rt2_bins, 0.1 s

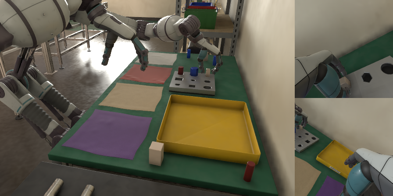R 584 -302 1036, 0 0 -100, 100 0 0, 119, tips 21 -13 152, 30 130 154, 6 130 155. L 892 156 862, 1 -2 -100, -99 -13 -1, 36, tips 21 -29 153, 30 -86 155, 5 -86 154. Base. Camera 840 -1034 1303, -20 86 -47, 97 23 0

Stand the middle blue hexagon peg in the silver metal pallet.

0 128 128 128 128 128 128 0 128 128 128 128 128 128 128 128 128 128 128 130 128 128 128 176 128 128 128 128 127 129 128 126 128 128 128 128
